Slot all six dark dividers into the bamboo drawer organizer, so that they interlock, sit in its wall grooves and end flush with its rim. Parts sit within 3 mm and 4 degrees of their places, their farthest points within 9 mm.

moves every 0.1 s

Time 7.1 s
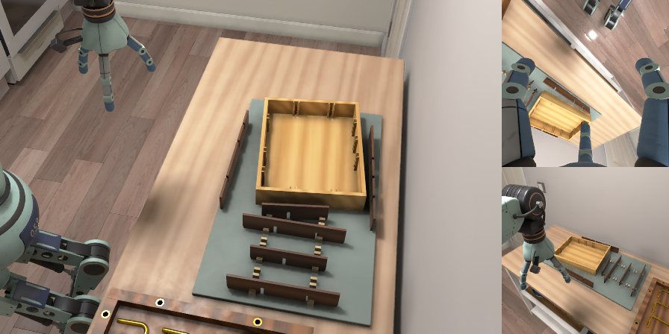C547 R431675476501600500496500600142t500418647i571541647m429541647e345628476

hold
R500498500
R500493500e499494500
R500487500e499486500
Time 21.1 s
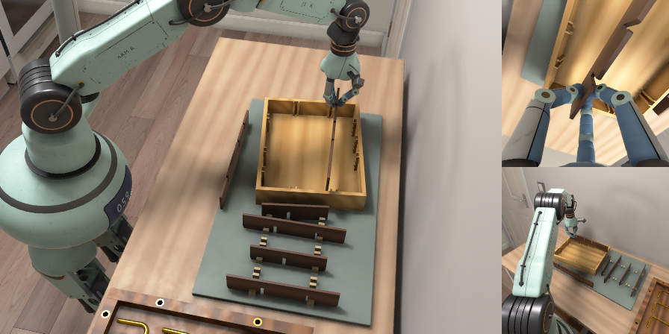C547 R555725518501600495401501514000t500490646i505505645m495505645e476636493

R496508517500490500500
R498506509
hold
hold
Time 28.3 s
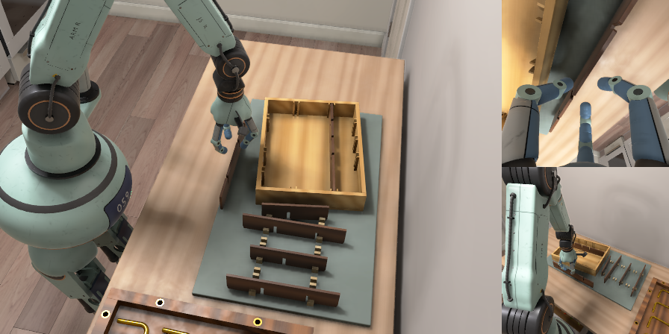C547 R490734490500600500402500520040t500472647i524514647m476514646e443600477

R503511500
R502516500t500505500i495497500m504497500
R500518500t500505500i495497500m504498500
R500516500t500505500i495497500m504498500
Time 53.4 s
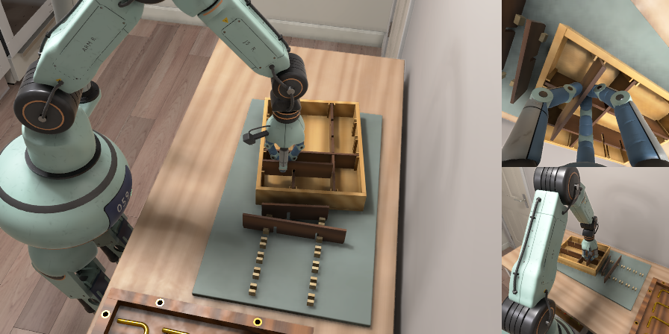C547 R520733472501600500507500600004t500486646i506505647m493505645e458610469

R500493500t500491499i512506499m491505500
R501487499t500487500i513507500m489506501
R506483497t500492501i511505501m490505502
R513483494t500498501m493503502
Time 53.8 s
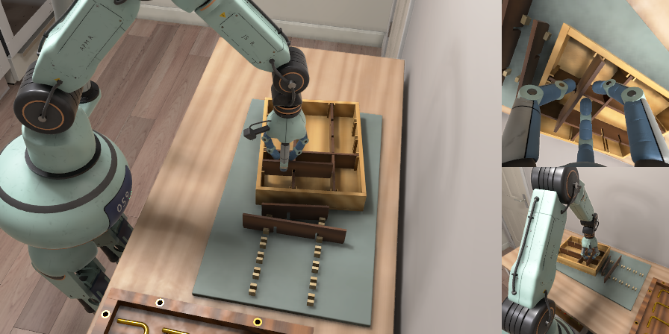C547 R521728471501600500507500600028t500475646i518511646m483511646e456608469

R520491490500501501500i503501500
R524499488
R518507491
R507512496i501500500
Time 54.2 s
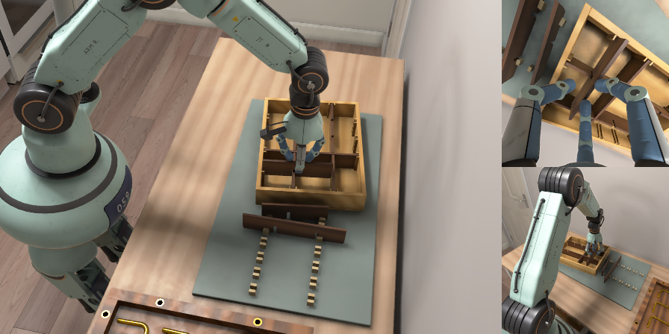C547 R530727467499600500508500600031t500476647i520512646m480512647e461612467

R501515499500500499500
R500515500i501500501
R500518500
R499522500i505504505
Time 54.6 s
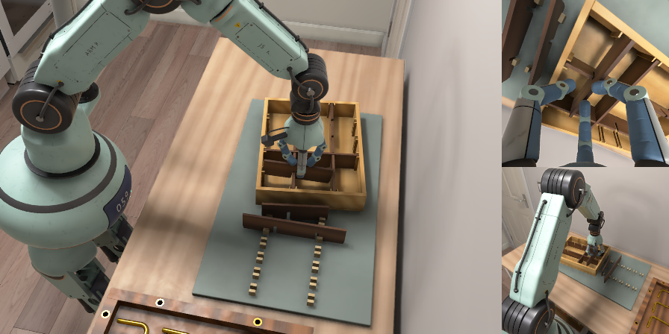C547 R530730467501600500508500600028t500476647i517509642m479511646e463614467

R499526499i507505506m500502501
R497528499i512508508
R495527499i517510510m497503504
Ri521512512m495503506
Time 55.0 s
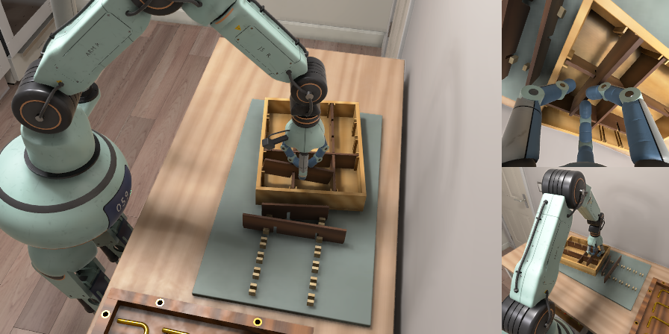C547 R531732467503600501508499600020t500476647i507505638m482511642e463614467

Ri525514513m495503507
Ri529516514m494503508
R495524500i533517514m493503509
R495520500i535518513m492503509
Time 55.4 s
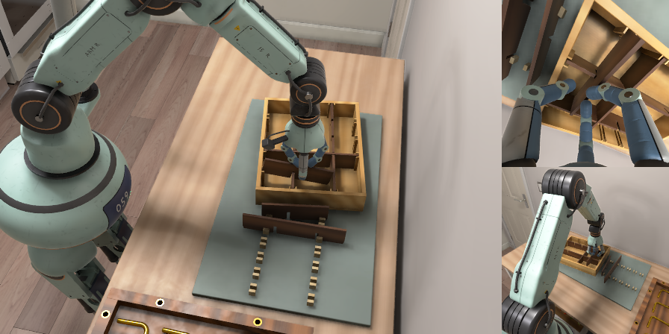C547 R532731467504600501508498600020t500476647i508506640m483512643e463614467

R494515500i537518513m490503509
R494506501i538519511m488503508
R493498501i539518510m487502507
R490494501i539518508m489502504
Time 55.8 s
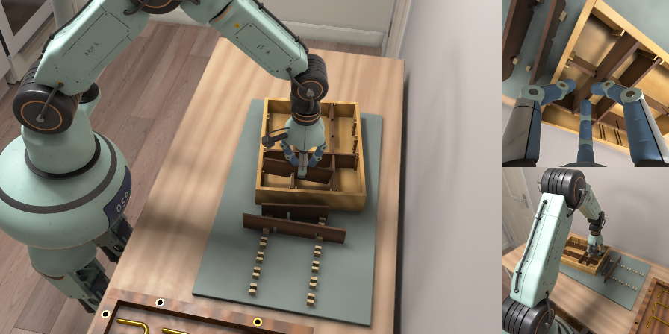C547 R531729467502600501508499600032t500476647i517511646m475514651e461613467

R486492502i535516505m499499499
R484496502i527512502m505498496
R487498501i506502499m507498495
R492499500i480490497
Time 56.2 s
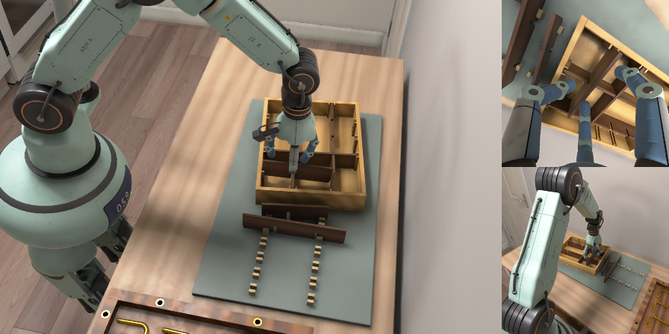C547 R525727467501600500508500600054t500476647i549525651m477513648e457609467

Ri474488496
Ri478490496
hold
hold
